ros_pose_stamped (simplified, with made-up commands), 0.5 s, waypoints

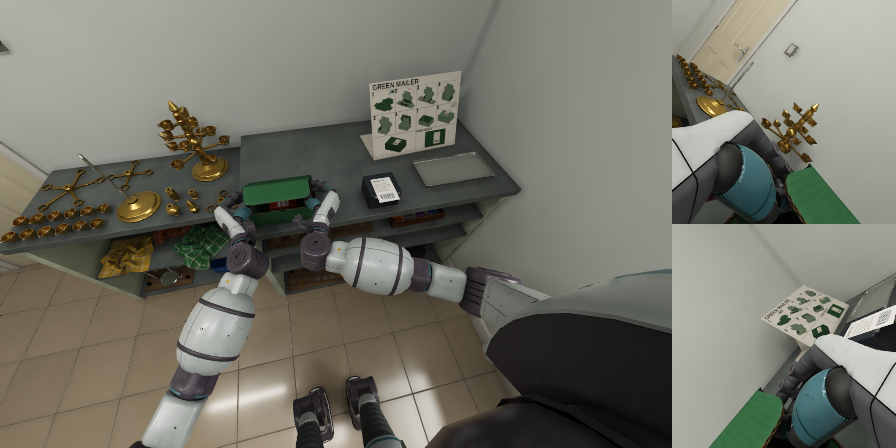R 676 -62 125, 92 32 -24, 35 -93 11, 9, tips 23 44 153, 31 75 155, 6 71 155. L 695 159 122, 89 -40 -23, -44 -89 -11, 0, tips 22 -46 153, 30 -68 155, 6 -65 154. Base. Camera 145 -17 693, 54 -14 -83, -24 -97 0
right_pose: {position: {x: 0.6763, y: -0.0620, z: 0.1251}, orientation: {x: -0.767, y: -0.176, z: -0.614, w: 0.069}}
right_gripper: {position: 0.0090}
right_thumb: {thumb_x: 0.0229, thumb_y: 0.0435, thumb_z: 0.1534}
right_index: {index_x: 0.0309, index_y: 0.0750, index_z: 0.1552}
right_middle: {middle_x: 0.0060, middle_y: 0.0710, middle_z: 0.1548}
left_pose: {position: {x: 0.6950, y: 0.1590, z: 0.1220}, orientation: {x: 0.754, y: -0.210, z: 0.615, w: 0.096}}
left_gripper: {position: 0.0000}
left_thumb: {thumb_x: 0.0224, thumb_y: -0.0462, thumb_z: 0.1526}
left_index: {index_x: 0.0299, index_y: -0.0677, index_z: 0.1549}
left_middle: {middle_x: 0.0060, middle_y: -0.0652, middle_z: 0.1536}
base: {forward: 0.0000, left: 0.0000, turn_left: 0.000}

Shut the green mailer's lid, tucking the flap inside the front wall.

right_pose: {position: {x: 0.6193, y: -0.0871, z: 0.1501}, orientation: {x: -0.772, y: -0.203, z: -0.600, w: 0.054}}
right_gripper: {position: 0.0380}
right_thumb: {thumb_x: 0.0214, thumb_y: 0.0293, thumb_z: 0.1534}
right_index: {index_x: 0.0301, index_y: 0.0873, index_z: 0.1548}
right_middle: {middle_x: 0.0060, middle_y: 0.0871, middle_z: 0.1548}
left_pose: {position: {x: 0.6953, y: 0.1569, z: 0.1198}, orientation: {x: 0.756, y: -0.214, z: 0.610, w: 0.098}}
left_thumb: {thumb_x: 0.0228, thumb_y: -0.0587, thumb_z: 0.1481}
left_index: {index_x: 0.0291, index_y: -0.0560, index_z: 0.1503}
left_middle: {middle_x: 0.0061, middle_y: -0.0644, middle_z: 0.1541}
base: {forward: 0.0001, left: 0.0000, turn_left: 0.000}
